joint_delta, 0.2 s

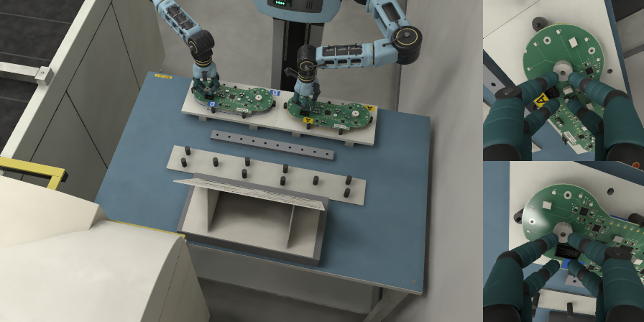R joints 65 73 -76 126 76 -83 -54, 394 -263 94, 8 2 -100, -29 96 0, 9, tips 18 -13 131, 19 12 131, -19 12 131, -19 -12 131. L joints 90 38 -101 120 81 -84 56, 382 104 94, 4 7 -100, -89 45 0, 9, tips 18 13 131, 19 -13 132, -19 -12 131, -19 13 131. Torso joints 737. Base. Camera 1472 163 1526, -49 -14 -86, -23 97 -3

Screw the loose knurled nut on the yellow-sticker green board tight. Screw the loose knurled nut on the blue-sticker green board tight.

R513501484500534514082499t500500500i500500500m500500500r500500500 L484501514497525481908499t500500500i500500500m500501500 B500500500
